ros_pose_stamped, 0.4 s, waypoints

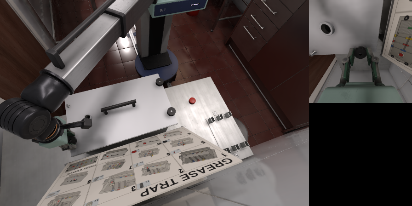R 749 -624 211, 0 0 -100, 100 -2 0, 33. Camera 931 -419 767, -38 19 -91, 32 95 6
pose: {position: {x: 0.7486, y: -0.6239, z: 0.2115}, orientation: {x: 0.714, y: 0.701, z: 0.001, w: 0.002}}
gripper: {position: 0.0328}

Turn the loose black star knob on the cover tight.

pose: {position: {x: 0.7486, y: -0.6239, z: 0.2115}, orientation: {x: 0.952, y: 0.307, z: 0.000, w: 0.003}}
gripper: {position: 0.0004}
